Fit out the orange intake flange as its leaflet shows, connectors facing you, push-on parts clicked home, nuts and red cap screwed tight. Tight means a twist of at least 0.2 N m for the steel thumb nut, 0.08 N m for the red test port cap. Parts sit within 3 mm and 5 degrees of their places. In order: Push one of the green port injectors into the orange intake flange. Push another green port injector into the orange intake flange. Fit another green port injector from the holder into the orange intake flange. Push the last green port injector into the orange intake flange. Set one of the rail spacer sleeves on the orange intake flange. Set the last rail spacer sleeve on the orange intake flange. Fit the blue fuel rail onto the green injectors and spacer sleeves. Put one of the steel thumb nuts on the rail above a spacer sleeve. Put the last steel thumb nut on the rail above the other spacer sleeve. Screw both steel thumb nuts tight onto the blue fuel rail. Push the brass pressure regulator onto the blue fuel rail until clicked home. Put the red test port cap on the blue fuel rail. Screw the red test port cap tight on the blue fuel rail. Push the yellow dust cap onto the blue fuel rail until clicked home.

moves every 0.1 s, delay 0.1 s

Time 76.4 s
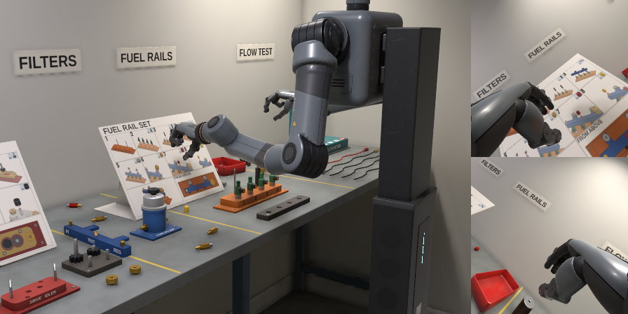C513 R534586805443579522426439529030t516523624i526570624m506570625r487540566e655548748 L456597689456579543555561444040t517482624i526425624m506425624r487460566e541579582

B506500554
B505500541
L501499501 B503500525
R503499500 L502499501 B501500510
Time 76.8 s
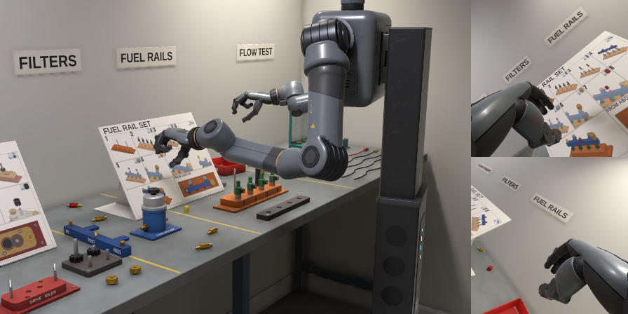C513 R505586794440580512422439516030t516523624i526570624m506570625r487540566e634548758 L449597666450579535564561454040t517482624i526425624m506425624r487460566e551579575

R504499501 L502499502
hold
R500500501
hold
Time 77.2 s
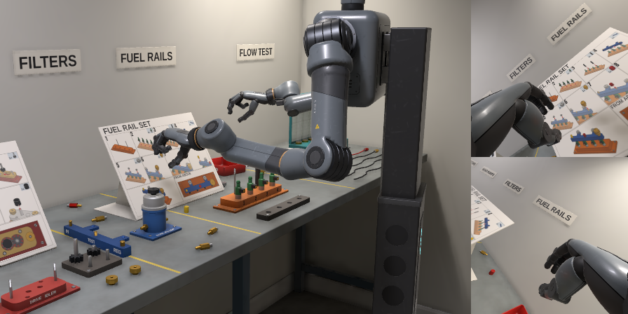C513 R503586793440579511422439514030t516523624i526570624m506570625r487540566e633548759 L449597665449579534565562455040t517482624i526425624m506425624r487460566e552580575

hold
hold
hold
hold
